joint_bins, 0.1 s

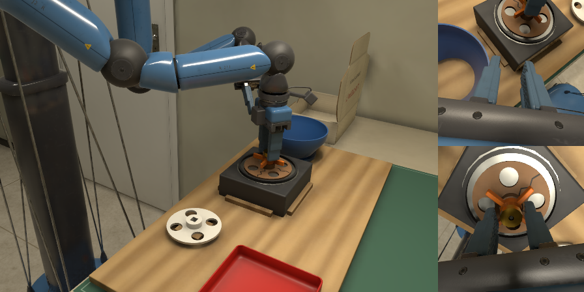R joints -43 43 55 0 -98 168, 519 186 125, 0 0 -100, 81 -58 0, 37. L joints 45 -7 122 50 -104 111, 412 317 167, 56 -49 -67, -66 -75 0, 30. Torso joints 767. Base. Camera 882 -565 557, -50 74 -46, 82 57 2

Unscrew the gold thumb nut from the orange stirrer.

128 128 128 128 128 128 0 128 128 128 128 128 128 81 128 128 128 128
